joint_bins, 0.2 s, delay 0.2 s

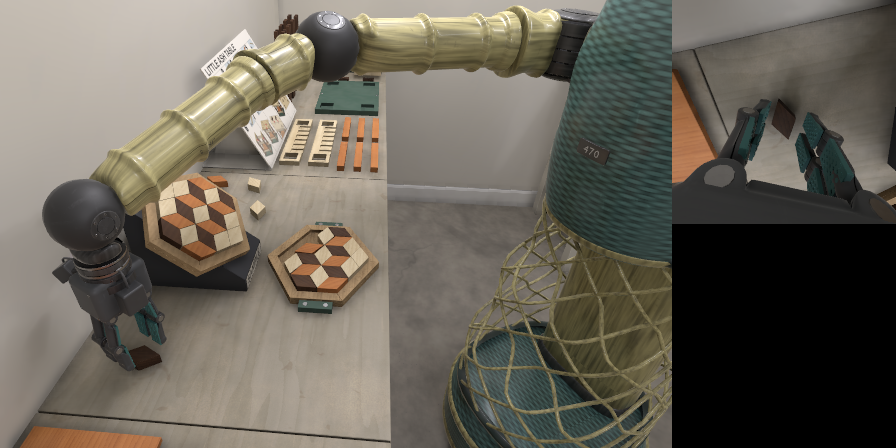R joints 95 11 65 48 110 76 -91, 997 -57 47, 0 0 -100, -83 -56 0, 45. Torso joints 601. Base. Camera 900 472 584, -33 -74 -58, -92 40 0

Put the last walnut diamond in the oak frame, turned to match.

127 127 128 127 128 128 127 103 128 128 128 128
